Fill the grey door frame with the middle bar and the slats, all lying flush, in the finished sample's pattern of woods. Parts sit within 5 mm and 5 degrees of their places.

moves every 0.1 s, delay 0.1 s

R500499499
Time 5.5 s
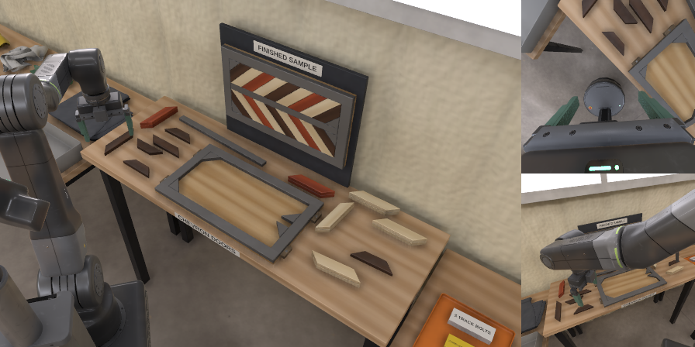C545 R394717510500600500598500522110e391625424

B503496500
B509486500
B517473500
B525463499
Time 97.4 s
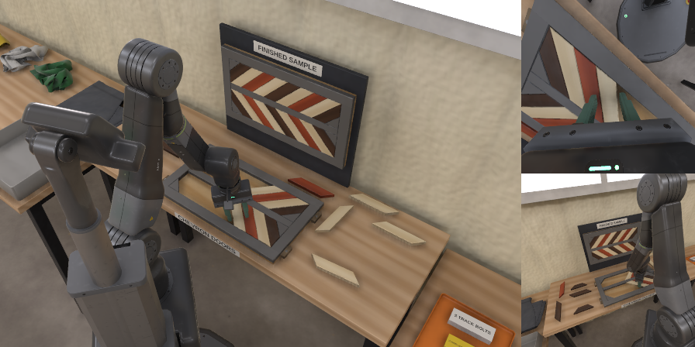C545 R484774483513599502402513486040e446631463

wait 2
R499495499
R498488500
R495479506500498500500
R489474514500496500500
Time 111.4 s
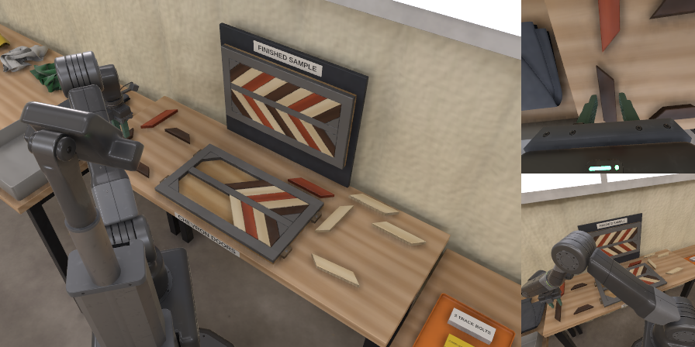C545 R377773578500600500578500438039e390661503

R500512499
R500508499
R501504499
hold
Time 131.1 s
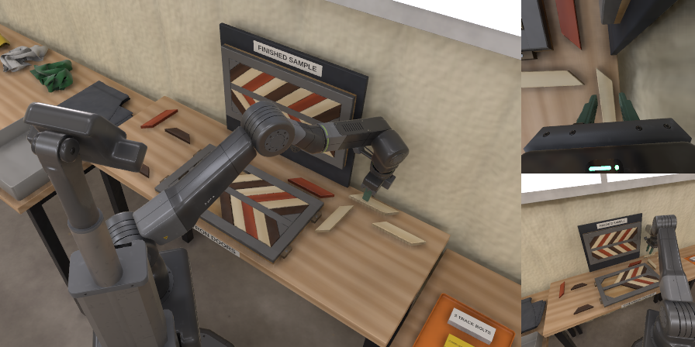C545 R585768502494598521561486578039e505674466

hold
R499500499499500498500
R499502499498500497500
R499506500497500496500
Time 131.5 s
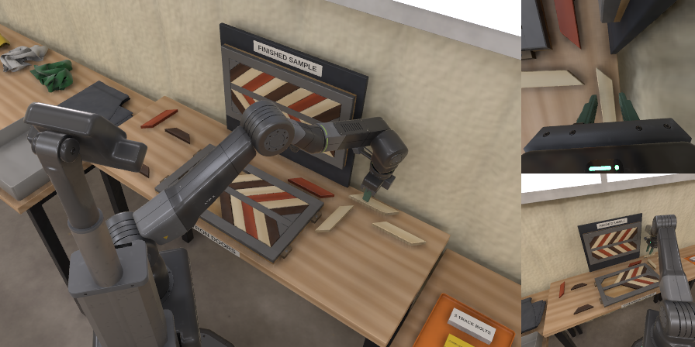C545 R585769501496598520561486578039e505674466

R500509500496500495500
R499513500497500496500
R499515499
R499514499
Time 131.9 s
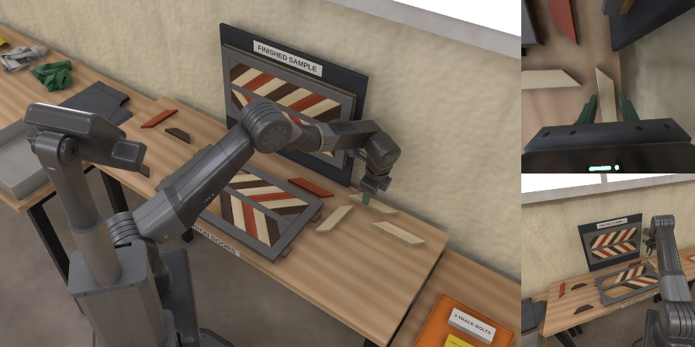C545 R585773502501599516560486578039e504674468

R499509499
R499504499
hold
hold
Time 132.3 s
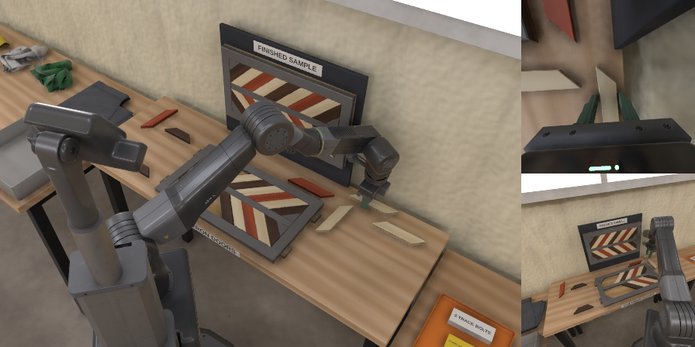C545 R585777501501599516560486578039e505676469

R499499500500500500481
hold
R499499500
hold
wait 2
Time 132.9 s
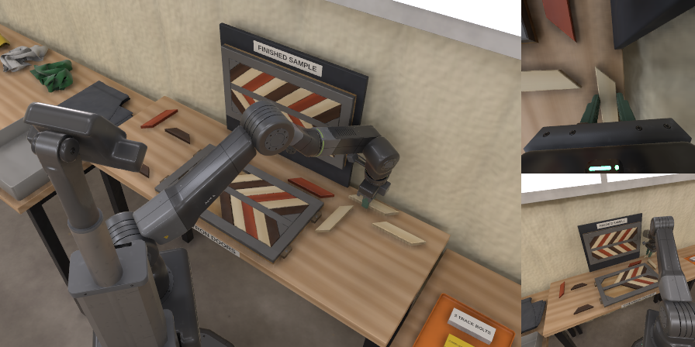C545 R585777501501599516561486578031e505676469

R499498500
R499494500
R499488499
R498477498
R495469496500501500500
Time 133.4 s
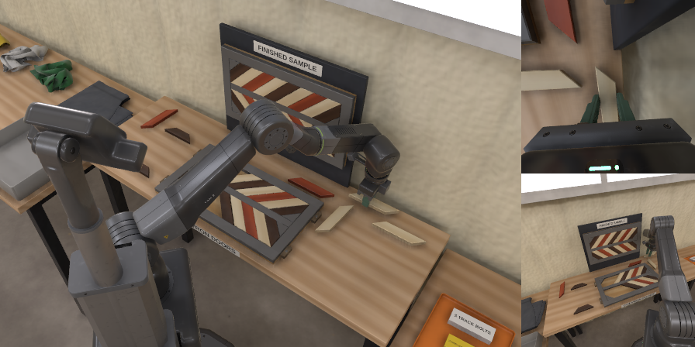C545 R585775501501599516560486578031e504674468

R483470489500504500500
R470476482500506500500
R457485485500508500500
R449494493500510500500
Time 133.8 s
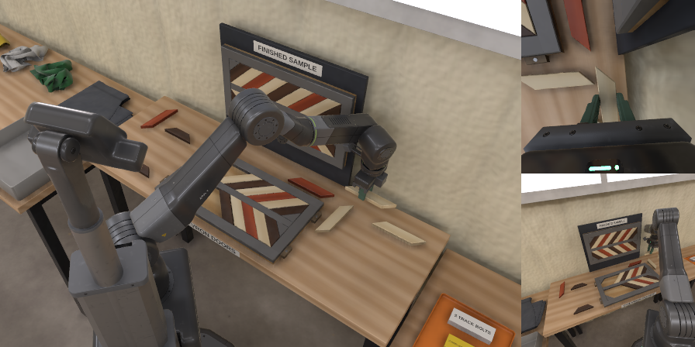C545 R578763497502599516564486575031e497662464

R446499501500510500500
R445500505499510500500
R445500506499510501500
R445499507500509501500
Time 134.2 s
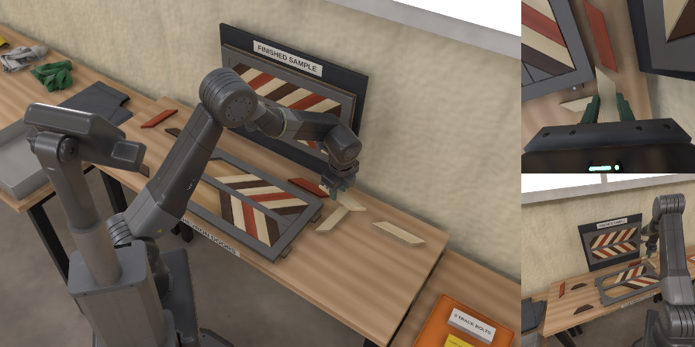C545 R556762496505599516575486565031e482648462

R446499507500509500500
R446499507500510500500
R445499507500510500500
R445499506500509501500
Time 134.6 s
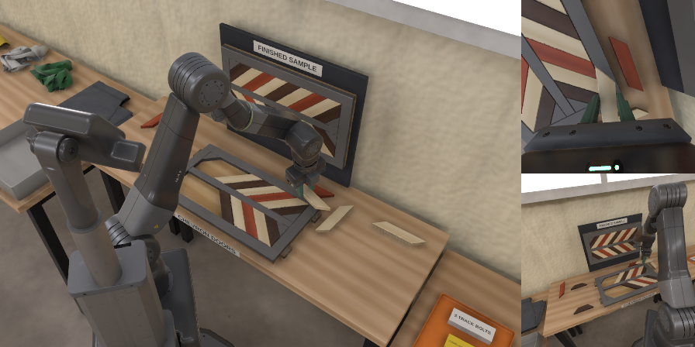C545 R532762499508599514584486553031e467639462

R446499506500509501500
R446500506500510500500
R445500506500510500500
R445499507500509501500
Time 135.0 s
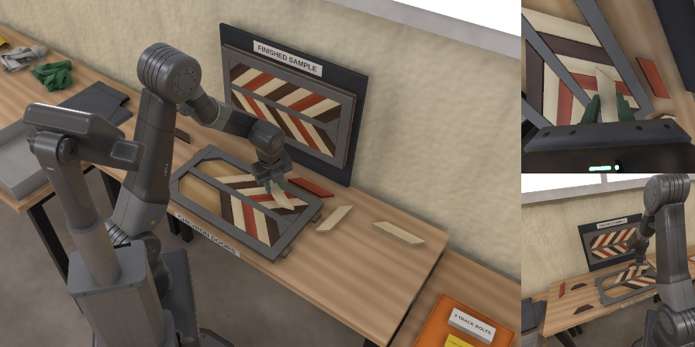C545 R509762501510599513591486540031e453633461

R446499507501509501500
R446500506501510500500
R447501506500510500500
R450502506500509501500
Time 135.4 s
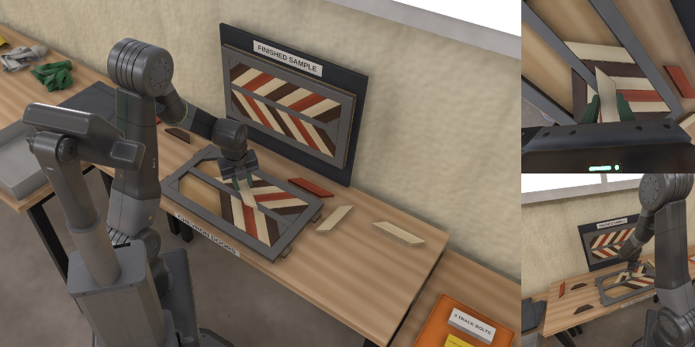C545 R485762504512599512595485527031e440629460

R458505505500507501500
R466509504500506501500
R478513503500504501500
R488514501500502500500
